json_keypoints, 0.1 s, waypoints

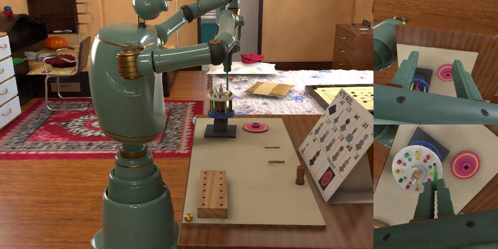R 431 67 296, 0 0 -100, 71 70 0, 6. L 462 345 374, 1 0 -100, 99 -11 1, 52. Base. Camera 382 -1775 730, -7 93 -35, 100 6 -3
{"right": {"points": [430.3, 67.1, 416.3, 421.2, 57.5, 296.3, 440.1, 76.1, 296.3]}, "left": {"points": [461.5, 345.3, 494.5, 497.8, 340.7, 374.7, 426.6, 348.9, 374.2]}, "base": [0.0, 0.0, 0.000]}

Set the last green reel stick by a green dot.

{"right": {"points": [428.3, 67.6, 406.3, 421.5, 59.7, 286.3, 435.8, 73.7, 286.3]}, "left": {"points": [462.5, 344.7, 494.1, 498.0, 340.1, 374.1, 426.9, 348.5, 374.1]}, "base": [0.0, 0.6, 0.000]}
